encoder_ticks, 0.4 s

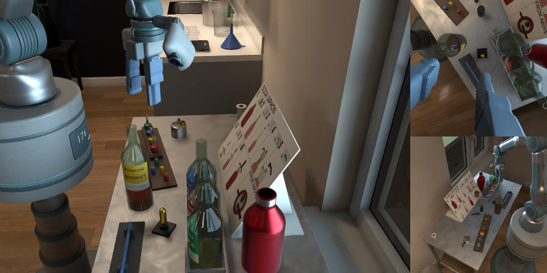R joints 28 16 115 -1 50 103, 434 -220 372, -1 0 -100, 76 -65 -1, 55. Torso joints 306. Base. Camera 581 -978 707, -4 87 -50, 100 3 -1
2370,2224,3353,2040,2618,3215,55,306,0,0,2048

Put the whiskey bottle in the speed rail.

2350,2210,3425,2043,2562,3574,55,306,0,0,2048
